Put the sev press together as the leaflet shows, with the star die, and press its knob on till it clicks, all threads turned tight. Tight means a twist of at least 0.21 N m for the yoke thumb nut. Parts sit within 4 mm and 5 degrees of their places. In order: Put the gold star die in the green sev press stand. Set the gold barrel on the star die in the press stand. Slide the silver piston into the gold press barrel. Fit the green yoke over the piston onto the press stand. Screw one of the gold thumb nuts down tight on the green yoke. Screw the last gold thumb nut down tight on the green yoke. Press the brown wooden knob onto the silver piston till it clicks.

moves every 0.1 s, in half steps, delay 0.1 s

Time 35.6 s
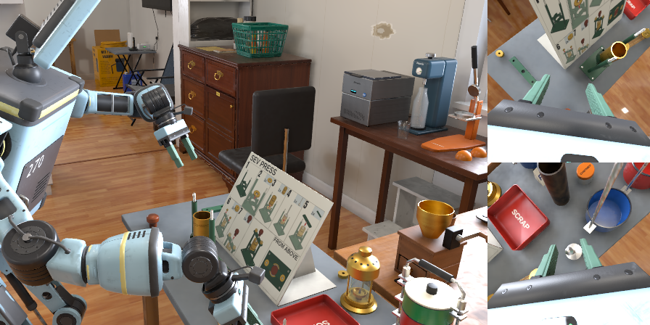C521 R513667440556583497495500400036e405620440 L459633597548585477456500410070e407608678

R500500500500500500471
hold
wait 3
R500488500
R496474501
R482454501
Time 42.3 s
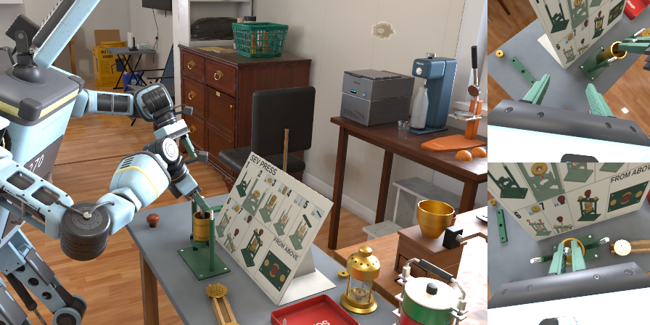C521 R477648547551583522539501408011e420623467 L459633597548585477456500410070e407608678

hold
hold
R500498500
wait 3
R500500500500500500540 L504508507500498500486
R500500500500500500540 L510518514500492500500
R500500500500500500540 L521536527500484500500
R500498500500500500533 L532550542499476498500
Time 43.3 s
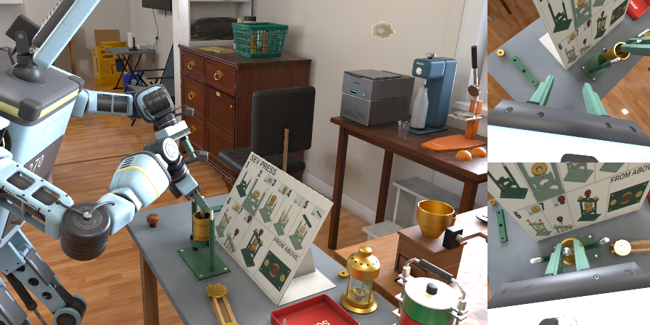C521 R477648547551583522539501408027e420623467 L461634598548585478459500409056e406609678

R500488500 L540562557499466498500
R500474500 L547570565499456498500
R500458500 L548576569501448497500
R500446500 L548576569501444497500
R500438500 L548578567501444497500
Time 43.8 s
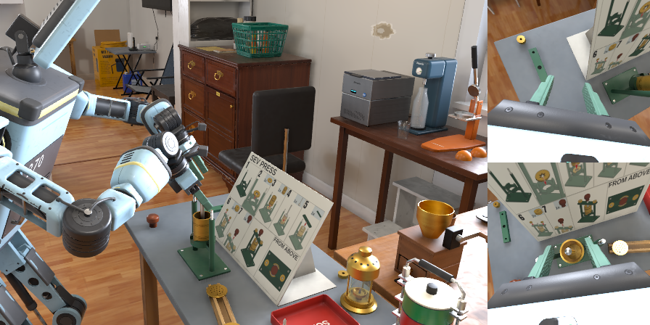C521 R477642547551583523539501408060e421620467 L472652614554584496493500400056e402616680

R497436497 L545580566501446497500
R486430475 L539576557499454498500e504526480
R474428449499500503500 L532570549499462498500e505522482
R462438426 L526558538501474497500
R453456410499498503500 L518550526501484497500
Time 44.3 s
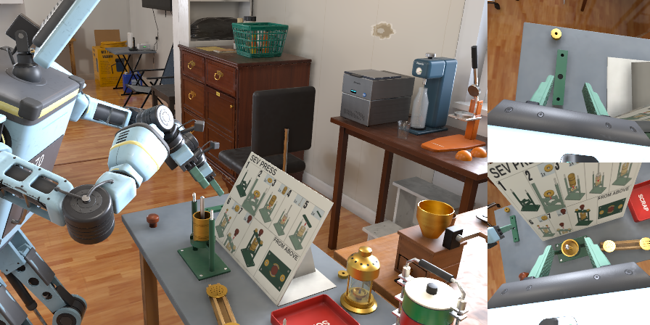C521 R474624542550583522539501408060e423611464 L483672631551583521538500408056e403624674

R450470405497498503500 L512532517501490497500
R451482408 L507520508
R459490423 L503510503500500500500
R468496439499500503500
R479498458
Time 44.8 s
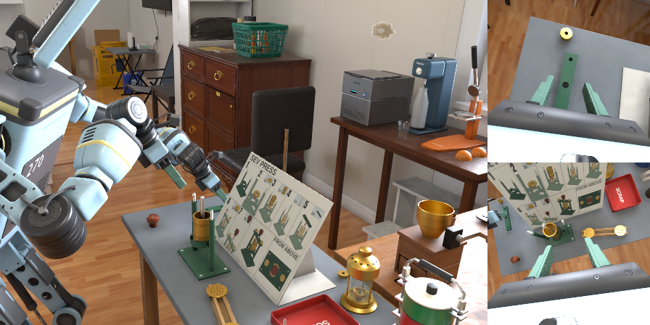C521 R462615518549584522540500409060e413609444 L486681635550583526545500411056e403627672

R486500475
hold
hold
R500500500
hold
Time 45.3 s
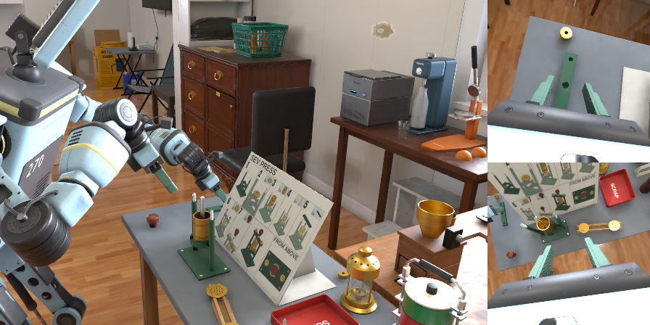C521 R458615512548585521541500409060e408608438 L486681635550583526545500411056e403627672

L500500500
L501510504
L502524506
L501534504
L501534504500502500500
L501526502
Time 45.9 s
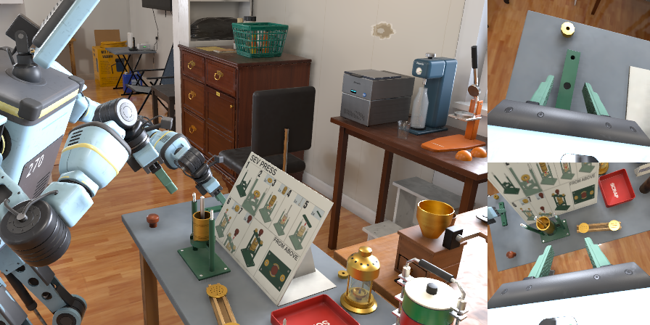C521 R458615512548585521540500409060e408608438 L487686636550583525545500411056e402629671

L500516500
hold
L500502500
hold
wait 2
L500500500500500500460
